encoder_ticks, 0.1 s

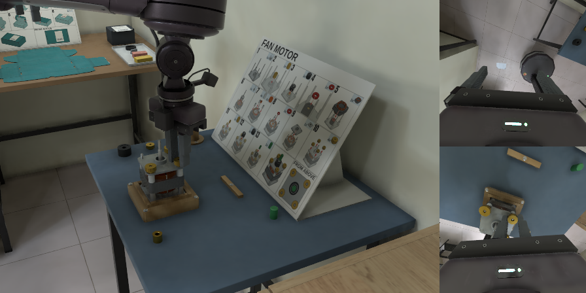R joints 83 47 -101 105 -76 -9 139, 436 -197 112, 0 0 -100, 15 -99 0, 21. L joints -9 123 4 111 -70 28 120, 401 425 309, 0 0 -100, 0 -100 0, 110. Torso joints 821. Base. Camera -24 -851 546, 58 67 -46, 76 -66 0
2988,2584,901,3243,1188,1945,3625,21,1943,3448,2092,3316,1246,2362,3415,110,821,0,0,2048

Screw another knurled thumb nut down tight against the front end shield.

2998,2585,884,3245,1201,1949,3641,0,1941,3447,2092,3316,1247,2361,3416,110,822,0,0,2048
